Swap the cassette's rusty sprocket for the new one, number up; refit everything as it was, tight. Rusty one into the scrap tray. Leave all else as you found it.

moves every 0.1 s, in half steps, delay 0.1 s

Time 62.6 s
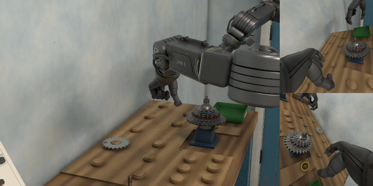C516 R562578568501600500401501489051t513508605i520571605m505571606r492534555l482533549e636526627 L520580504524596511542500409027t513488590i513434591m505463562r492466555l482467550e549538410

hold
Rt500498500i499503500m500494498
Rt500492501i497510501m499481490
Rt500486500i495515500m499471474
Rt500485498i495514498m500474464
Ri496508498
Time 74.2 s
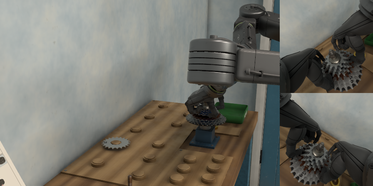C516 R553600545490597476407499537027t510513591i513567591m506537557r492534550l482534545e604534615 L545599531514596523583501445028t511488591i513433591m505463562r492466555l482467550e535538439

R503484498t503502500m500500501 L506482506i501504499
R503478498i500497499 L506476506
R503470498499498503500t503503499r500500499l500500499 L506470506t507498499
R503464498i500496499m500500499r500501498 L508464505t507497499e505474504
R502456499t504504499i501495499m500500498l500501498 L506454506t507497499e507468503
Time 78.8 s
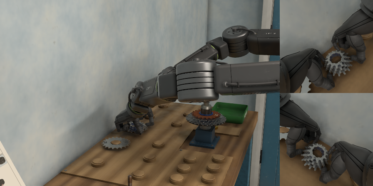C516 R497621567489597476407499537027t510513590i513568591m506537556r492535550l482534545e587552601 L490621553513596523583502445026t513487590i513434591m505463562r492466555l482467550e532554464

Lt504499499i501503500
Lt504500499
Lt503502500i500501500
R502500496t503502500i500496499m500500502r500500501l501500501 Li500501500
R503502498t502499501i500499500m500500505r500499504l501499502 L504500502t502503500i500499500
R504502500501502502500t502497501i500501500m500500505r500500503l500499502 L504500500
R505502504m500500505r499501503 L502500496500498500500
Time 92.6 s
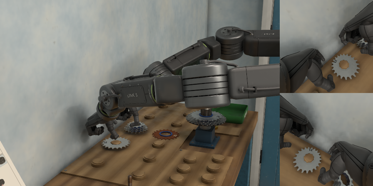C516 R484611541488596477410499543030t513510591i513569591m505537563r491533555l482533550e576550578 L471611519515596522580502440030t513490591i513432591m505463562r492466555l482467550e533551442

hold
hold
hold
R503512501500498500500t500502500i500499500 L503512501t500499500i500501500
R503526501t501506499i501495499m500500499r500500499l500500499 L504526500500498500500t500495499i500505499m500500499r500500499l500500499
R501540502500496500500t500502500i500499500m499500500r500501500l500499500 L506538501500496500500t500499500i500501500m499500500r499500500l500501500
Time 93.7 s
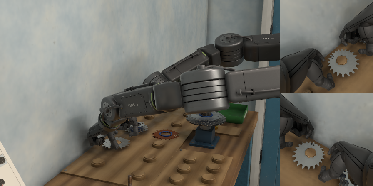C516 R484620541488597477409499541025t513513590i513566591m505537563r491534556l482533550e576556576 L472620520514596522581501441027t513488591i513433591m505463562r492466556l482467550e533554444

R500508493e499528487 L508506509
R499502491m500500499e501520487 L509502511
R499498491e499518487 L509498511
R499498491e496514483 L509498511
R500498493e499514487 L510496508
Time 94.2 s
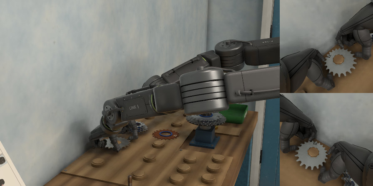C516 R483622539488597477409499541027t513512590i513566592m505537562r491534556l482533550e576561574 L473622522514596522581501441027t513488591i513433591m505463563r492466556l482467550e533555445

R500498493e499514487 L510496508i500501500
hold
R501498494t502500500
Rt503500500 L506500506t503500500
Lt504500500i500502500
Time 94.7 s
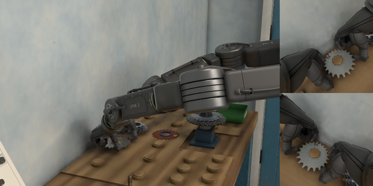C516 R482622539488597477409499542027t511512590i513567592m505537562r491534556l482533550e576563573 L473622522514596522581502441027t511488590i513432591m505463563r492466556l482467550e533554446

Rt504500500
Li500503500
Rt505500500 L506498506t505500500
R502496496e500508493 L506496506
R502490496t506500500i500499499e501510494 L506490506t506500500
R504482495e501508497 L506482506
R504470495e504502502 L508470505i501503500
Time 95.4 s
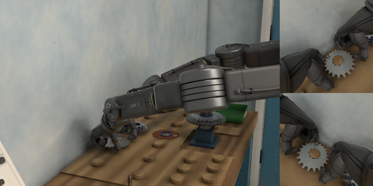C516 R482621539488597477409499541027t511512590i513567591m505537562r491534556l482533550e576564574 L473620522514596522581502441027t512488591i513433592m505463563r492466556l482467550e533554445

R507456496t507500500i500499500 L510458505t506500500
R508442497501500502500 L513442506501498502500i500504500
R512428497 L516430506t506500500
R519422497t508501500 L523422507t507500500
R531420500 L534422509e505456485
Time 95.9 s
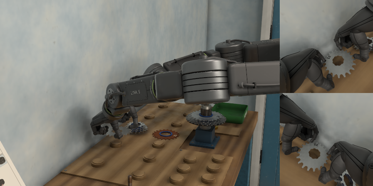C516 R484610539488597477409498541027t512512591i513567591m505537562r491534556l482533550e576561577 L474610522513596523581503442027t512488591i513434592m505463563r492466556l482467550e533549443

R546428502 L550428511499502498500e508450483
R560436502498502501500t508501500i500499500 L565438513
R578448503 L581448515t507499500
R588454504499504498500t508501500e528468558 L592456515500502500500i500502499
R595460504 L601462517i501502499
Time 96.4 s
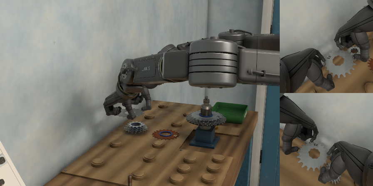C516 R496596540486596477409497542027t512512591i513567592m505537562r491534556l482533550e580554589 L486596524513597522581502441027t512488591i513434592m505463563r492466556l482467550e535538437

R598462504499504498500e535458556 L602464516500504500500t508499499
R599464506t509501500i500499500e538444552 L603464517
R599464506499504498500e536430541 L602464518501504497500i500502499
R599464506e539418535 L602462518
R599464506501504497500e542414528 L602464518t508499500
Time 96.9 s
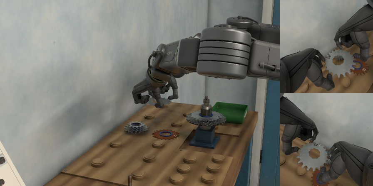C516 R517588542486596477410497544027t512512591i513567592m505537562r491534556l482533550e589543603 L507588526514597522579503439027t512488590i513433591m505463563r492466556l482467550e539532431

R596468505e543416523 L603468517499502498500
R596470505t509501500e546416516 L601470517t509499500
R593476505501502497500t510501500e547418510 L601476517500502500500
R593484505e546424506 L598482516500502500500
R586492505e540446508 L592490515t510499499
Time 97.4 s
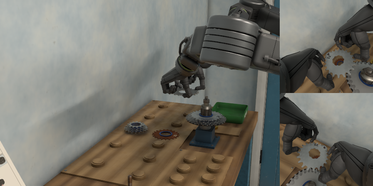C516 R538582545485596478411497545027t512512591i513566591m505537562r491534556l482533550e600525609 L528582529514597522578503438027t512488591i513433591m505463563r492466556l482467550e541527430

R579500504e535460506 L585500515
R563514502e523470499 L570514513
R548524500499502498500e510484496 L554524511
R529534498t510502499 L536534508t510499499
R516538495t511502499 L523538507i500503499
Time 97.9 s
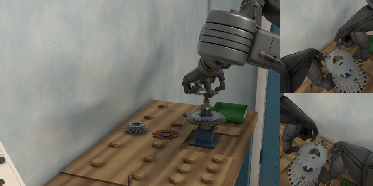C516 R553584547486596478411497545027t512512591i513567592m505537562r491534556l482533550e608516611 L543584531514597522578503437027t512487590i513433591m505463563r492466556l482467550e540525433

R506538494 L513538506
R503532493 L510532505t511500500i501504499
R500522493i500498499 L508522505
R500514493 L508514505
R498508494t511501500i500497500
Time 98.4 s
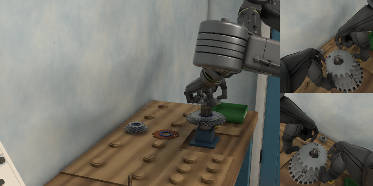C516 R554591547486596477411498545027t512513590i513567591m505537562r491534556l482533550e606520611 L544591531515597522578502437027t512488590i513433591m505463563r492466556l482467550e538529435

L508504505
Rt512501499
Rt512501499
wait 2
R498502494 L505502504t512499500
R497504492 L505504504
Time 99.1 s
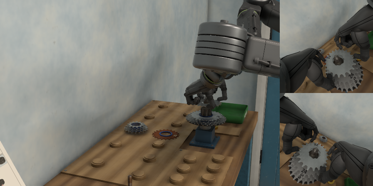C516 R554592547486596478411498545027t512512591i513566591m505537562r491534556l482533550e605521611 L544592531515597522578502437027t513488591i513434591m505463563r492466556l482467550e537530435

R496508493502500499500 L505508504
R496510493 L505508504t512498499
R497510492t513501499 L507510503i500503500
R498510494 L508510505
R498512494 L508512505
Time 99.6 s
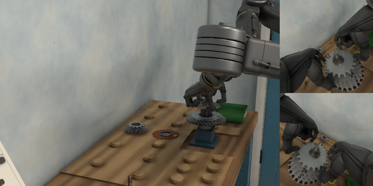C516 R554594546487597478410498544027t513512591i513567592m505537562r491534556l482533550e604522611 L544594530515597522578502437027t513488591i513434592m505463563r492466556l482467550e537531435

R498512494 L508512505
R498510494e486502490 L506510506t511499499
R498508494 L506508506502498499500
Ri501498499
hold
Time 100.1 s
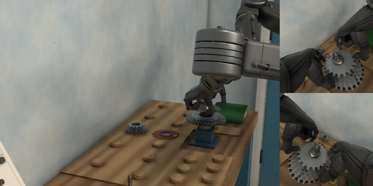C516 R554597547487597478410498544027t513512591i513566592m505537562r491534556l482533550e603523611 L544596530515596522578502437027t513488590i513434592m505463563r492466556l482467550e537533435

Li501503499
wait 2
R498500494 L508500505
R498502494 L508502505
R498506494 L508508505
R498510494 L506512506
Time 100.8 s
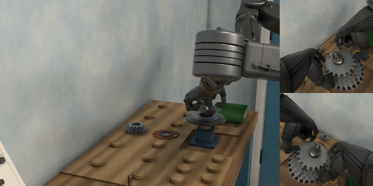C516 R554597547487597478410498544027t513512591i513567591m505537562r491534556l482533550e603523611 L544597530515596522578502437027t513487590i513433591m505463563r492466556l482467550e537534435

R498512494i500497500 L506514506e495502515
R498514494 L506514506
R498514494 L508514505
R498514494499502498500 L508512505497498499500
R498510494 L506510506
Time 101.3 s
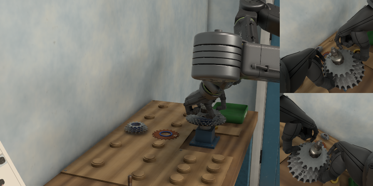C516 R554601546487597478410498544027t513512591i513566592m505537562r491534556l482533550e602526611 L544600530515596522578502437027t513487590i513433592m505463563r492466556l482467550e536535436

R498508494498502497500 L507508507499498498500
L507504507499498498500t511500500
hold
Ri500498499 L506500506
Li500503499
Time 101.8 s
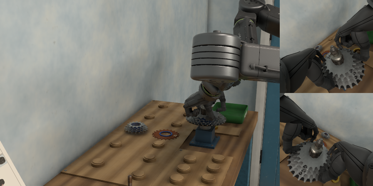C516 R554602547488597477410499544027t513512591i513566591m505537562r491534556l482533550e602527611 L544601530516596521578501437027t513488591i513434591m505463563r492466556l482467550e536535437

hold
L508500505
Rt513498499i499500500 Lt512501499i500500499
R501500497t512498499i500501500 L507500503
R502500499t512497499 L506500501t511502499i500499499
R505500504t511497499 L503500498i500499500
R507500507t509498499i500501501 L500498496t509502499
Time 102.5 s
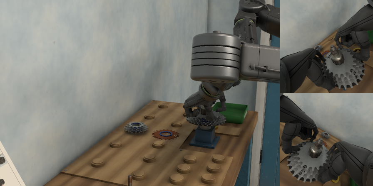C516 R554602547488597477410500544028t515511591i513567591m505537562r491534556l482533550e602527611 L544601530516596521578500437028t515489591i513433590m505463563r492466556l482467550e536535437

R509498511t507498499i500501501 L495496492t507502499
R511492514t504498499e516494511 L492492488t503501499i500499501
R510478512t501498500e520478506 L492480488t500501500
R509464511499502498500t497499500 L496464490t497501500
R506452506t494500500 L498450494499500498500t494500500
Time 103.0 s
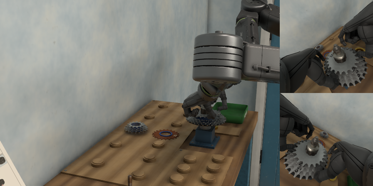C516 R556600549488597477411500545031t522509591i513568592m505537562r491534556l482533550e605526613 L542600528516596521578500438031t522491591i513432591m505463563r492466556l482467550e537535434

R502448503496500498500t493501500 L500446496498500497500t493499500
R492452505t494501500 L495458489498504497500t494499500
R479460508499500498500t496501500 L490472480497510499500t496499500e516482473
R461460513499498498500 L481476462500518500500e526490448
R446458513500494500500 L474472448501524502500t499500500e536496430
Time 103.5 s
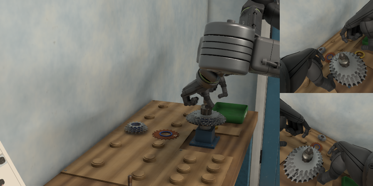C516 R555590551489596475411502545030t514510591i513568592m505537562r491534556l482533550e611519614 L541591526518596520577499436030t514490591i513432591m505463563r492466556l482467550e540529430

R440472510498486501500 L469468437503528501500e543502423
R444496505497478502500 L469468437501530502500e542510428
R447520503494470502500 L475474450501524502500e532512446
R451536501492464503500 L483480466501518502500
R451542498491462501500 L491490482
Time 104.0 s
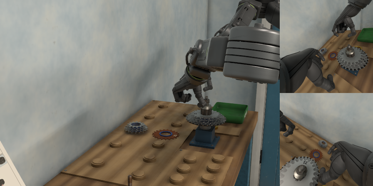C516 R541587552494596472405503531030t513510591i513568592m505537562r491534556l482533550e610521615 L534584513521596517562500421030t513490591i513432591m505463563r492466556l482467550e549531412

R455546496491460501500
R455546496491460501500e470528490
R455546496492460503500
R453544497492462503500
R455546496492464503500
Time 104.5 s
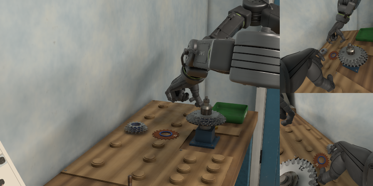C516 R531596551503594466400504503030t513510591i513568592m505537562r491534556l482533550e605526614 L533583511521596516560501420030t513490591i513432591m505463563r492466556l482467550e550531411

R456548497492468503500 L503498501
R460552500495472503500
R469558503497480502500
R479562504
R488554503
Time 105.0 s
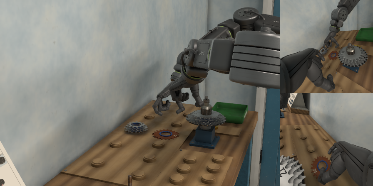C516 R521609551511592463402503478030t513510591i513568592m505537562r491534556l482533550e597542611 L533583511521596516560500420030t513490591i513432591m505463563r492466556l482467550e550531411

R494540502
R498522501e490514492
Re494502494
hold
hold
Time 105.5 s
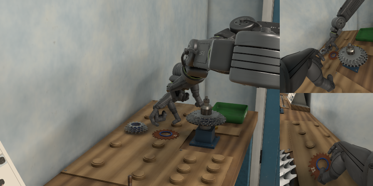C516 R519615551511592463402503478030t513510591i513568592m505537562r491534556l482533550e596545610 L533583511521596516560501420030t513490591i513432591m505463563r492466556l482467550e550531411

R503498501
hold
hold
hold
R502498499 L503500498
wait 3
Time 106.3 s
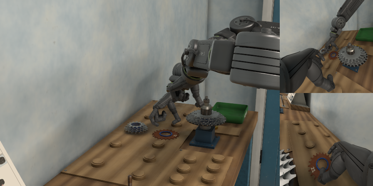C516 R519615551511592463402503478030t513510591i513568592m505537562r491534556l482533550e595545610 L533584511521596516560501420030t513490591i513432591m505463563r492466556l482467550e550531411

R503508498
R503516498
R503526498
R502528499
R502526499
R502520499
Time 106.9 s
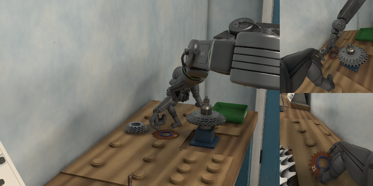C516 R519619551511592463402503478030t513510591i513568592m505537562r491534556l482533550e595547609 L533584511521596516560500420030t513490591i513432591m505463563r492466556l482467550e550531411

R504514500
R504510500
hold
hold
hold
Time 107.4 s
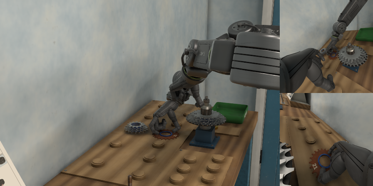C516 R519622551511592463402502478030t513510591i513568591m505537562r491534556l482533550e594549609 L533584511521596516560501420030t513490591i513432591m505463563r492466556l482467550e550531411

Rt501506500i500495500
hold
Ri500495500
Rt500499499i500500501
Rt499501499i500497499r500500499l501500499
Rt499503499i500496499m500500497r500500497l501500498
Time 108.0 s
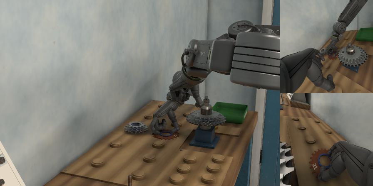C516 R519623551511592463402502478024t514514591i513565591m505537562r491534556l482533550e594549609 L533584511521596516560500420030t513490591i513432591m505463563r492466556l482467550e550531411

hold
Rt500502500i500497500m500500497r500500497l500500498
Rm500500497l500500498
Rt501503500r500500498l500500498
Rt501504499i501495499m500500497r500500498l501500498
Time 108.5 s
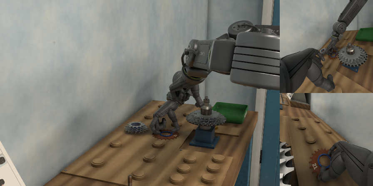C516 R519623551511592463402502478024t513514591i513564591m505537557r492534552l482533547e594549609 L533584511521596516560501420030t513490591i513432591m505463563r492466556l482467550e550531411

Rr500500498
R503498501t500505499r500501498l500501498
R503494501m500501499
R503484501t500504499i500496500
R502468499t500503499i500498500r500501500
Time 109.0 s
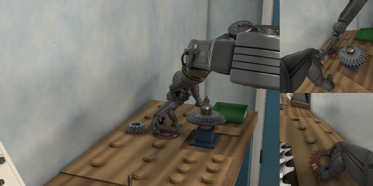C516 R519622551511592463402503478024t514514591i514564591m505537555r492534549l482534544e594549609 L533584511521596516560500420030t513490591i513432591m505463563r492466556l482467550e550531411

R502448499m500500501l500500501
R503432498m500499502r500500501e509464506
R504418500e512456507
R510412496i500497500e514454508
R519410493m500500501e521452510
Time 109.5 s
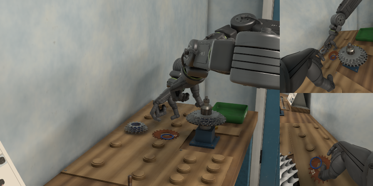C516 R519607551510592463402502478020t514517590i514561591m505537556r492535550l482534545e597540611 L533584511521596516560500420030t513490591i513432591m505463563r492466556l482467550e550531411

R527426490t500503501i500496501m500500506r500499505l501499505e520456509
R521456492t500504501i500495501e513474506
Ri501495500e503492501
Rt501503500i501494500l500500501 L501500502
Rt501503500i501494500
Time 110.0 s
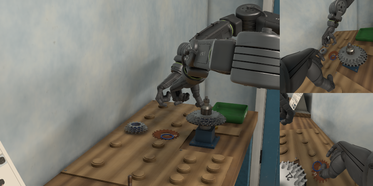C516 R523598549511592463402502478013t514521591i515555592m505536562r492534555l483533550e600534612 L533584511521596516560501420030t513490591i513432591m505463563r492466556l482467550e550531411

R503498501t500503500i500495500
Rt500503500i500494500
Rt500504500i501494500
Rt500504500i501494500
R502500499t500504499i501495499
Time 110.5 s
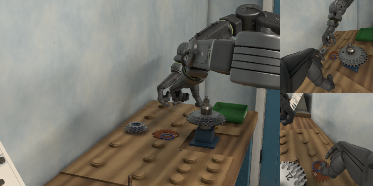C516 R523598549511592463402503478003t515526591i516546592m505537562r492534555l482533550e600534612 L533584511521596516560501420030t513490591i513432591m505463563r492466556l482467550e550531411

Rt500504499
R502504499t500497500i498511500
R501510497500498500500t500490501i498517500
R501520494t499486501i497520500
R498534489498494501500t498486501i498516500
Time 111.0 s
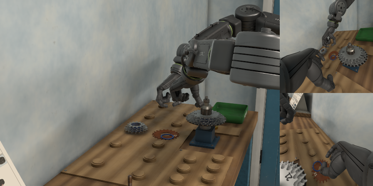C516 R522599549511592463403503477011t514522591i515556592m505537562r492534555l482533550e599535612 L533584511521596516560501420030t513490591i513432591m505463563r492466556l482467550e550531411

R495544489499492503500t498490500i499510499
R494552487499492503500
R496554486499492503500t499498499
R495552484499492503500
R497544488499494503500t501500499
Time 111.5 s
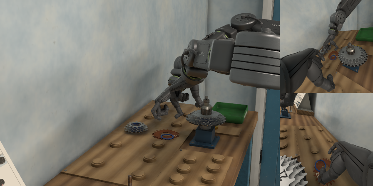C516 R521610546512592463404501472030t512510591i513569591m505537562r492534555l482533550e596542610 L533584511521596516560500420030t513490591i513432591m505463563r492466556l482467550e550531411

R498534489498496501500
R500520496
R501508497500498500500e493506493
Rt500499500
hold
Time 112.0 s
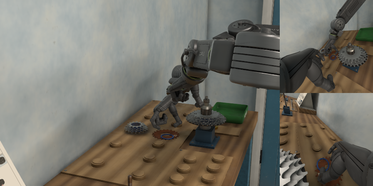C516 R520615544513592463405501469030t513511591i513569591m505537562r492534555l482533550e594548608 L533584511521596516560500420030t513490591i513432591m505463563r492466556l482467550e550531411

hold
R503506501
R503516501
R503526501
R503530501
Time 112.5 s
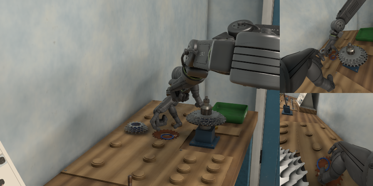C516 R520618545513592463405501469030t513510591i513569591m505537562r492534555l482533550e593549608 L533584511521596516560501420030t513490591i513432591m505463563r492466556l482467550e550531411

R503526501
R503520501
R503512501
R502508499
hold
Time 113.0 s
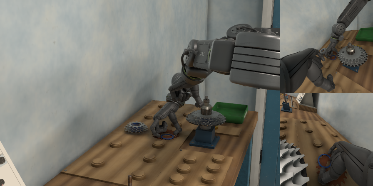C516 R520622545513592463405501469030t513510591i513569591m505537562r492534555l482533550e593552607 L533584511521596516560501420030t513490591i513432591m505463563r492466556l482467550e550531411

hold
hold
hold
R503502501
Rt499500500
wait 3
R503504501
hold
Rt498500500
hold
Ri499500501
hold
Rt499503500i500497501
Rt500505500i501495501
hold
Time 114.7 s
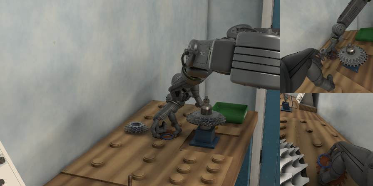C516 R520623545513592463405501469029t513511591i513568591m505537562r492534555l482533550e593552607 L533584511521596516560501420030t513490591i513432591m505463563r492466556l482467550e550531411

R504504500t500505500i500495500
Ri500495500
Rt500499500i500499500
Rt500501499i500497499m500500499r500500499l500500499
Rt500503499i501496499m500500497r500500497l500500498
Ri500495499
Rm500500497r500500498l501500498
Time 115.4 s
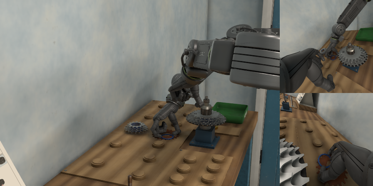C516 R520623544513592463405501469024t514514590i514564591m505537561r492534554l482533549e593552607 L533584511521596516560501420030t513490591i513432591m505463563r492466556l482467550e550531411

Rm500500497r500500498l501500498
hold
Rm500500497r500500498l500500498
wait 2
R504498500m500501499r500501499l500501499
R504492500
R503478501
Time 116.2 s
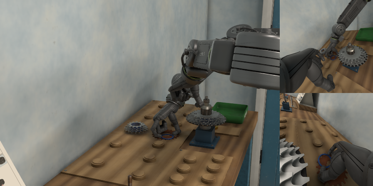C516 R520623544513592463405501469024t514514590i513564591m505537555r492534550l482533545e593552607 L533584511521596516560501420030t513490591i513432591m505463563r492466556l482467550e550531411

R503462501i500497500r499501499
R503440501t499502500m500499501r499501500e506464506
R504426500m500499502l500500501
R506414498r500500501
R511410498500502500500t500502499r500500501
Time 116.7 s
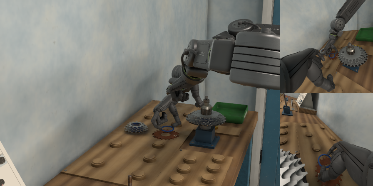C516 R520614545513592463405501469023t513514591i513564592m505537556r491535549l482534545e594546608 L533584511521596516560500420030t513490591i513432591m505463563r492466556l482467550e550531411

R523410495500504500500
R538412492500506500500e529430512
R553414490500508500500
R562416486500510500500i501496498
R570426484499510498500t500504499i501495498m500500499l500500499
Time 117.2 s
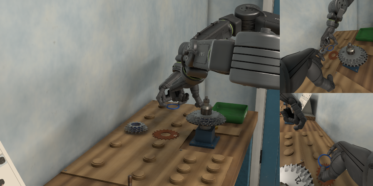C516 R527592543511592463404500473023t513514591i513564592m505537556r491535550l482534546e602528612 L533584511521596516559500420030t513490591i513432591m505463563r492466556l482467550e550531411

R575438483499508498500i501494498r500501499
R577458484499506498500m500501498e548448512
R579476483r500501498
R573496484l501501499
R562512486
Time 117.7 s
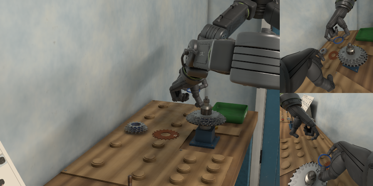C516 R541582540508592462402500479024t513514591i514564591m505538555r491536549l482534545e610518613 L533584511521596516560500420030t513490591i513432591m505463563r492466556l482467550e550531411

R542528492
R525538494i501495499
R511542498500500500500t500502499i501496499m500499501r500499501l500499501
R506538498
R504528500i500496499m500500502r500499502
